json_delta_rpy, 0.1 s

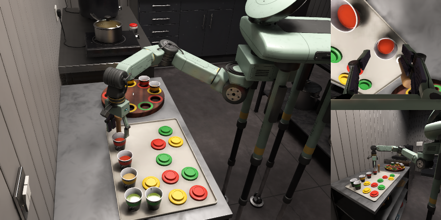R 747 185 903, 0 0 -100, 82 -57 0, 70. Base. Camera 626 1120 1657, -6 -82 -57, -100 4 5

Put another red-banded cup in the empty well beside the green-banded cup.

{"arm": {"position": {"x": 0.3, "y": 0.0, "z": -2.2}}}
